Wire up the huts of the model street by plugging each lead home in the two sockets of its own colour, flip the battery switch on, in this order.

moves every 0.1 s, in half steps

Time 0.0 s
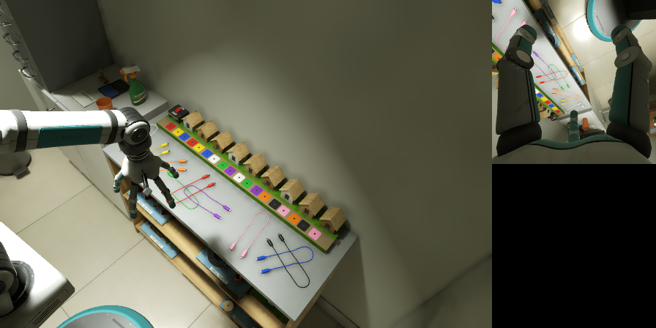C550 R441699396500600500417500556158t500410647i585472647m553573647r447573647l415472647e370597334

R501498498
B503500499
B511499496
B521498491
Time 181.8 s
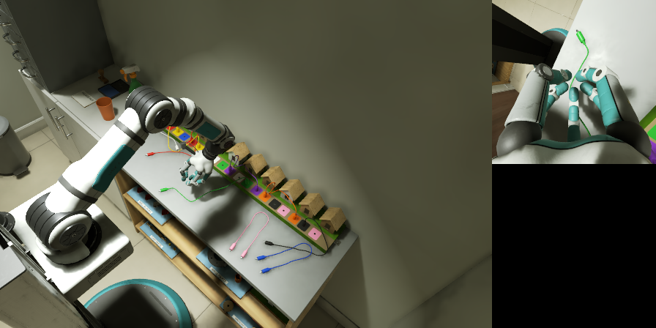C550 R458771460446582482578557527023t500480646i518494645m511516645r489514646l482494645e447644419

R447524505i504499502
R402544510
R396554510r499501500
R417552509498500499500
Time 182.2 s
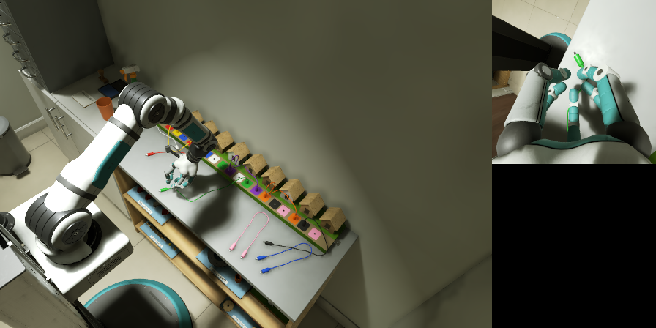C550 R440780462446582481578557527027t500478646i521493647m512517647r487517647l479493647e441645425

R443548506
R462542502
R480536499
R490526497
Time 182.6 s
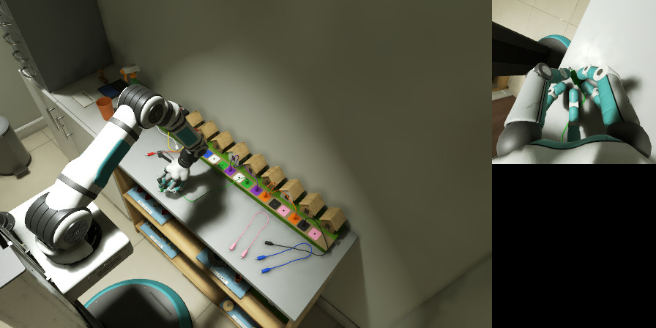C550 R433789463446582481578557526027t500478647i521493647m512517647r487517647l479493647e438650429

R497516497
R501506498
Rm501503501r500503501
hold
Rm502505502r500505502
hold
Rt500502500i498500500m500503502r501503502l502500500
Rt500505500i495502500m498499502r503499501l505501500
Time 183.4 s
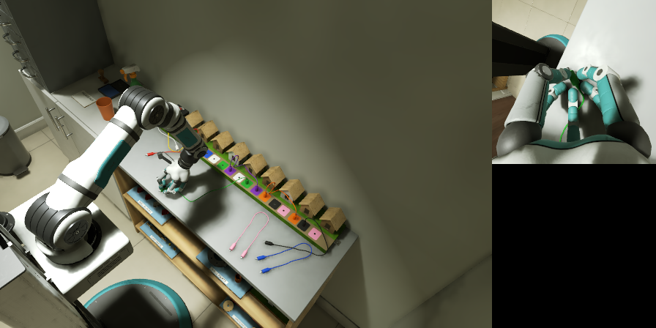C550 R433790463446582481578557526023t500479647i520493647m512515645r487514646l480493647e439652430

Rm498499501
Rt500505500i495502500m497498501r504498501l505502500
Rt500505500i495501500m497498501r503498501l505502500
Rt500503499i495501498m497498499r503498499l504502498
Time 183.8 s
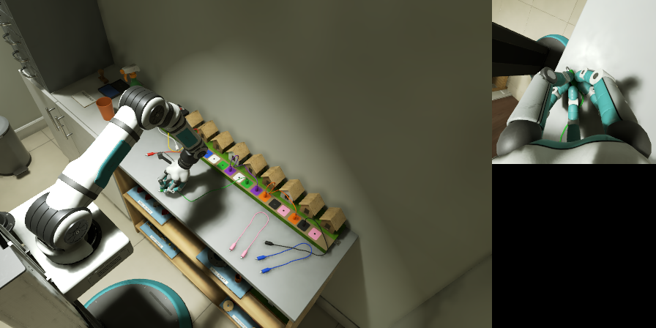C550 R433791463446582481578557526013t500485647i514495647m509511647r490511647l485495647e439652430

Rt500502498i495502496m497497497r503498497l505502496
Rt500504498i493502497m495495497r505496497l507502497
Ri495502498
Rl504501499
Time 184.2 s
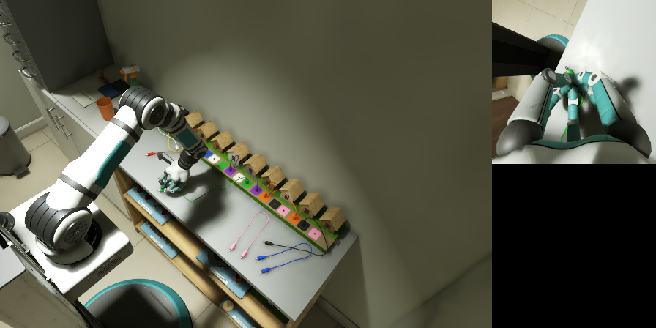C550 R433791463446582481578557526009t500488645i510497645m509509646r491509646l490497645e439652430

hold
Rt500502499
Rt500499501i503499502m499503501r501502501l497499502
Rr502503501
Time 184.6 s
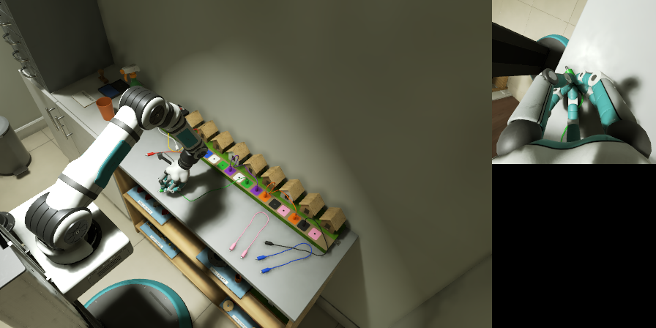C550 R433791463446582481578557526010t500487646i511497646m509509646r491509646l489497646e439652430

R501488498t500499501m499504501r502503501
R501476498m498503501
R503458497502502499500
R509440496503502495500m497501500r503500500
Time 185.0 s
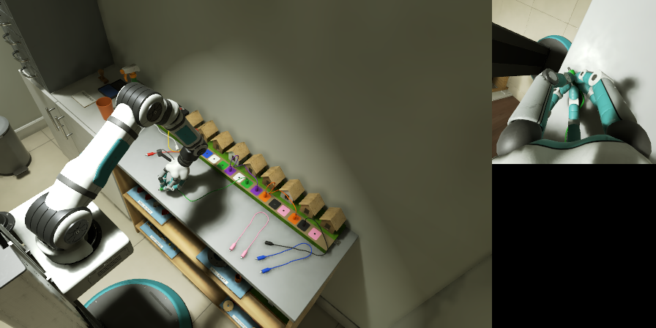C550 R433785463446583482578556526013t500487647i513497647m509513648r491512648l487496647e438648429

R532430502501500480500m497500499
R555432510498498462500m497499498r503499499
R564448523492494442500
R566468534488492427500m496498498r504498498
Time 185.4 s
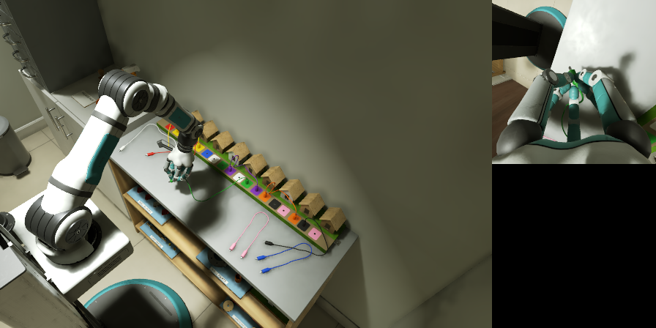C550 R446773466476595478592530527013t500487647i513496647m509512647r491512648l487496647e431635424

R565482544494494422500r504498498
R570488549505496425500
R575492553516498432500r504498498
R577496560524500438500m496498499
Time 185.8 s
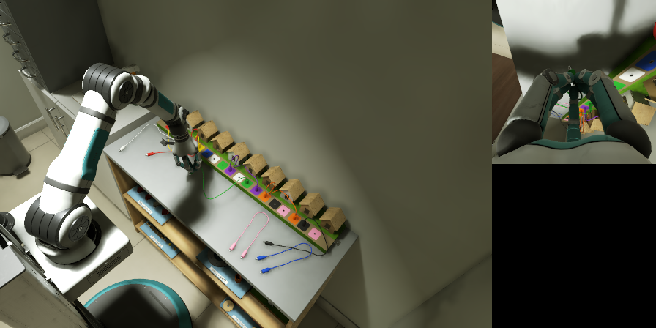C550 R462771477526595483594479528012t500487647i513496647m509512647r491512648l487496647e422632426

R582502567532502448500r505498497
R585508570535502460500m496498498
R582514565532504471500
R572520558526504480500
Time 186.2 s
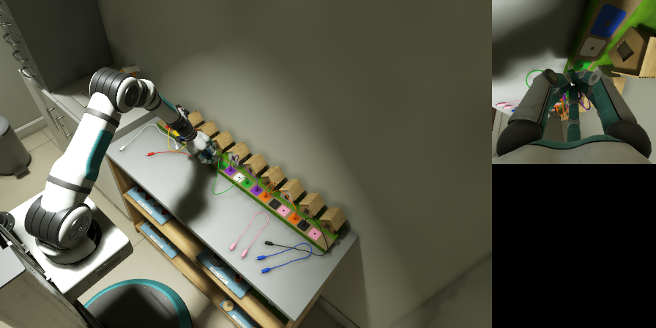C550 R480772492550587503585451517011t500487647i513496647m508511647r492511646l487496647e423638430

R557526542518502488500
R541526525510502492500
R522516510505502497500r505499498
Rm495499498
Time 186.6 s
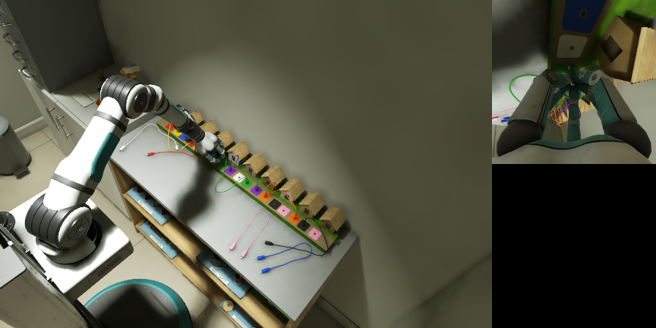C550 R487777498553584507583446512011t500487647i513496647m508511647r492511646l487496647e427646433

R501500498
hold
R501500496
R507500487492496498500
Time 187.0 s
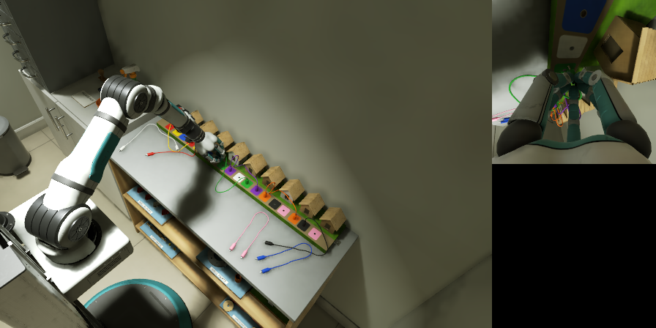C550 R488777498553584507583446513011t500487647i513496647m508511647r492511646l487496647e427646433

R516502479484492498500
R517506484
R513506491r506499498
R510506494
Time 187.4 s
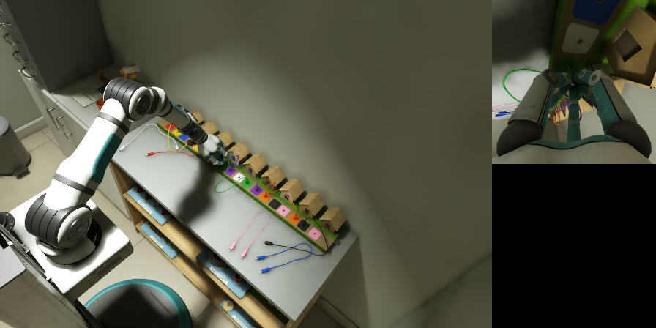C550 R491778495554584503582447519011t500487647i513496647m508511647r492511646l487496647e429647433

R506504493499500496500m494500498
R500504492502500484500
R491504494503500472500
R487504495505500466500r506499498
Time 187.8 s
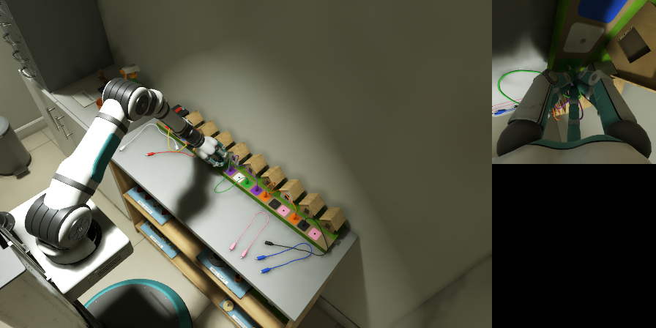C550 R491779494565576504574435518011t500487647i513496647m508511647r492511647l487496647e427649435

R486504496505500464500
R487506495506500469500m494498498
R486508496505500472500r506498498
R488508497502500486500
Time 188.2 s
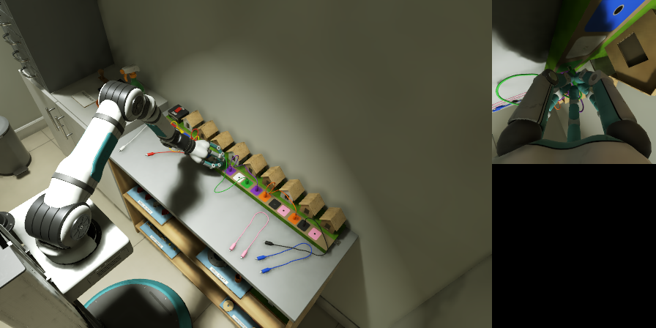C550 R488780494580560507559421516013t500487647i513496647m508513647r492512647l487496647e422654439

R490508499500500500500
Rm494496497
Rr507496497
R501504496499500502500m495495496r507496496
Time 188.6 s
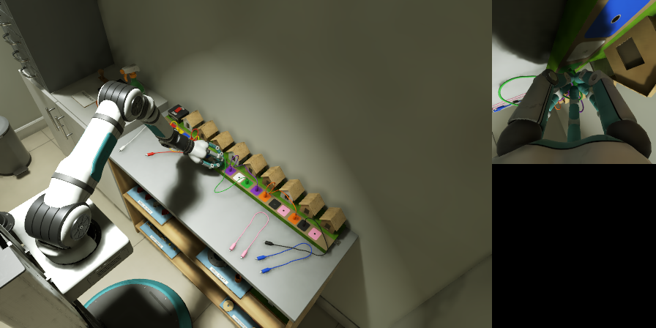C550 R487781494579561507559421516013t500487647i513496647m508513648r492513648l487496647e421655440

Rm495494496
Rr507495496
Rm494494496r507495496
R499504496499500504500m494494496
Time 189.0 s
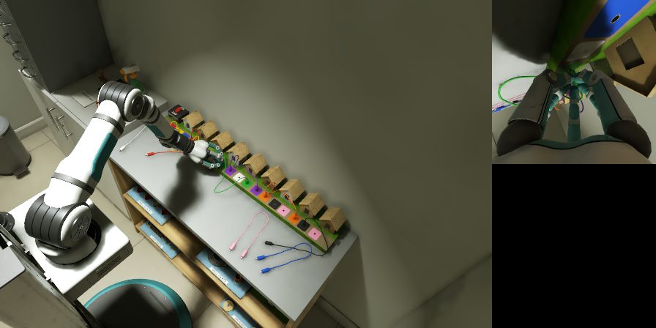C550 R487781495579561507560421516012t500487647i513496647m508513647r492512647l487496647e421655440

R496508493498500506500m494493496r507495496
R496512493497500510500
R496514493499500512500r507494496
R498516493499500510500m494492495
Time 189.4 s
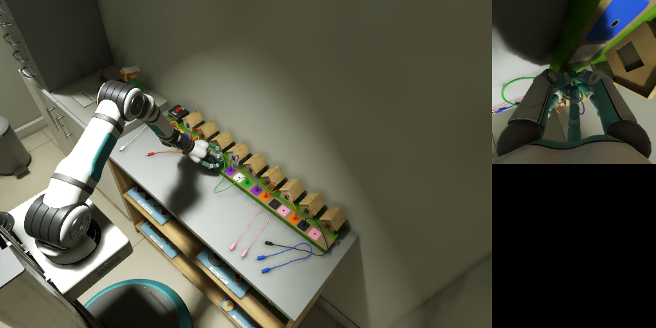C550 R486781494576565507564425516013t500487647i513496647m508513648r492513647l487496647e422654439

R500518494r507493495
R502522494
R503520495m494490494r507492494
R503514495
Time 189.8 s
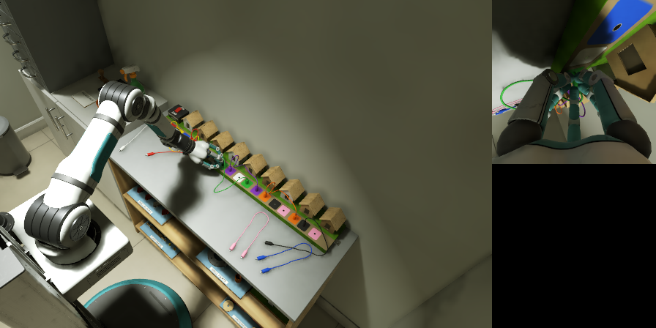C550 R487782495575565507564425516014t500487647i513496647m508513647r491513647l487496647e422655439

Rm494489494r508491494
Rr508491494
Rm494489494
Rm494488494r509490494
R502510494t500497500i502499500m496490494r507492494l498499500
R502504492498500499500t500494500i506498500m499493495r505496494l494498500
R504498493499500498500t500492500i508497500m501497495r503499494l492497500
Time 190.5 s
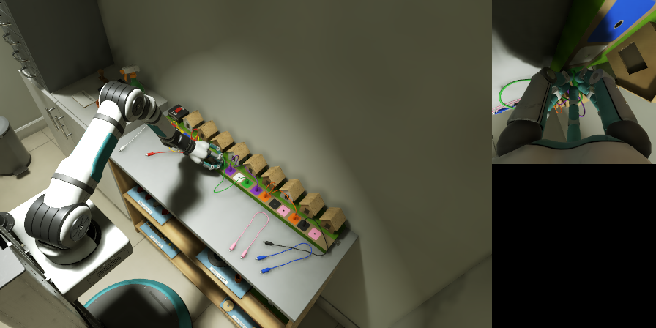C550 R487782494576564506563424517014t500483647i516495647m509512646r492511645l484495647e422655439

R502496494499500496500m501499496r501501496
R500494494502500494500m501500497r500503498l496499500
R499494496m501502499r499505500
Rm501504501r496505503
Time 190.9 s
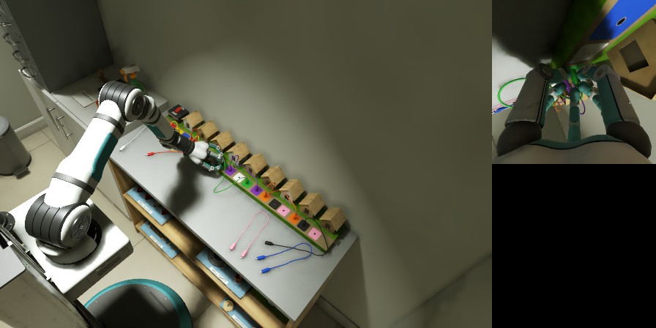C550 R488782494578562507561422516019t500478647i521493647m510512642r492514642l479493647e422655440

Rm502505503r495505504
Rm502505504r496503504
hold
hold
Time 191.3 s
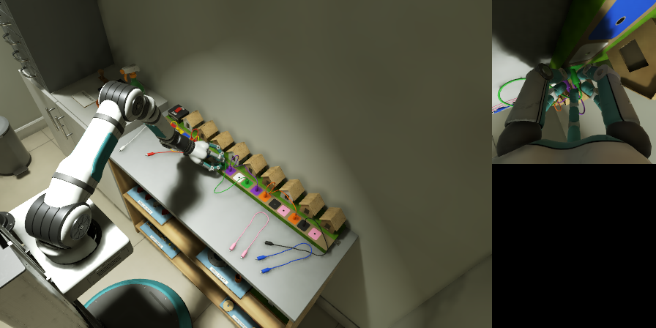C550 R488782494578562507561422516027t500478647i521493647m513517646r488517646l479493647e422655439

R479480484498498501500
R461462467494498507500
R469446436492508523500
R493446407494522540500
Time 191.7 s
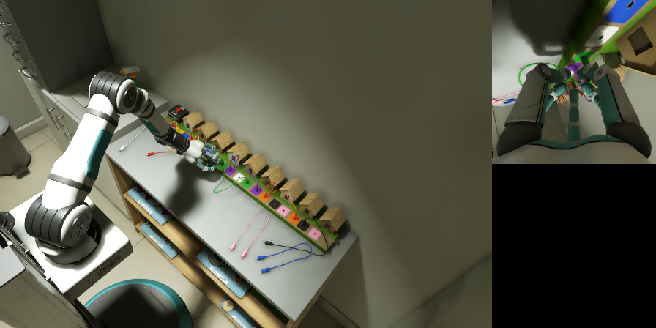C550 R482774484571571501569430517027t500478647i521493647m513517646r487517646l479493647e420645435

R520454400506528549500
R535468404517530552500
R545474406522532549500
R554476403522536541500
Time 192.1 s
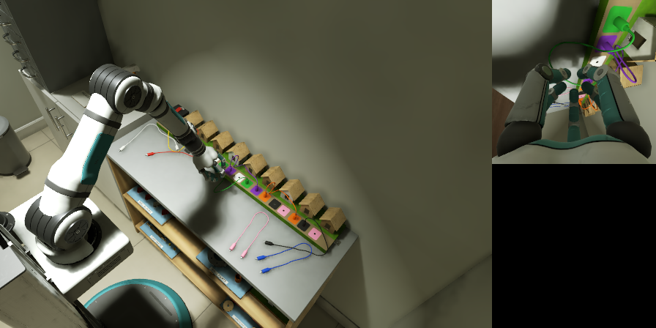C550 R488768464542591499591458493027t500478647i521493647m513517646r487517646l479493647e430628419

R562480398516542535500
R563486401504544532500
R562488407496542532500
R561490410500540533500
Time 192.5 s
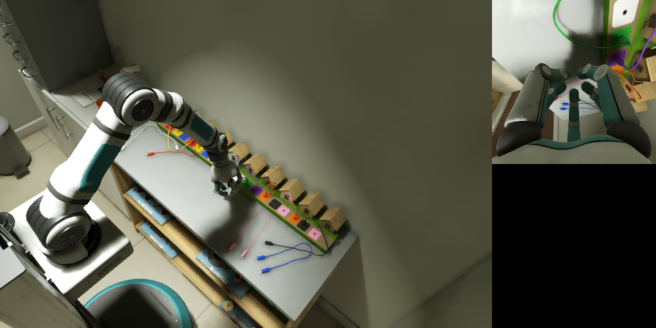C550 R501765444518598493591481463027t500478647i521493647m513517646r487517646l479493647e441624406

R561490410510540534500
R554492419514534526500
R542492434512526516500
R525496461509516506500
